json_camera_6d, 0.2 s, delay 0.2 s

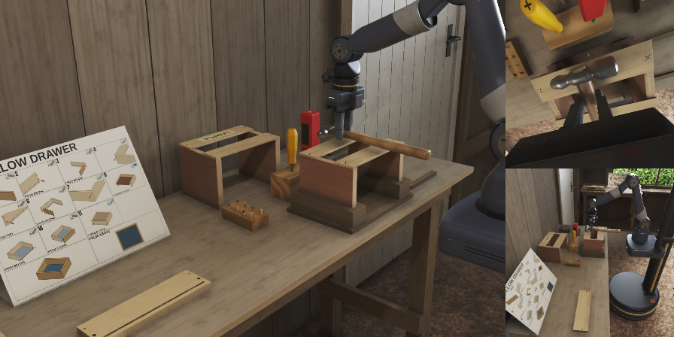R 241 -94 1635, 0 94 34, 70 -24 67, 24. Base. Camera 714, -3 -93 -36
{"arm": {"position": [0.241, -0.094, 1.635], "rotation": [-0.711, -0.237, 0.662, 0.703, -0.243, 0.668], "gripper": 0.024}, "base": [0.000, 0.000, 0.000]}

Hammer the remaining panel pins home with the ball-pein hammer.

{"arm": {"position": [0.240, -0.100, 1.602], "rotation": [-0.649, -0.266, 0.712, 0.730, 0.046, 0.682], "gripper": 0.000}, "base": [0.000, 0.000, 0.000]}
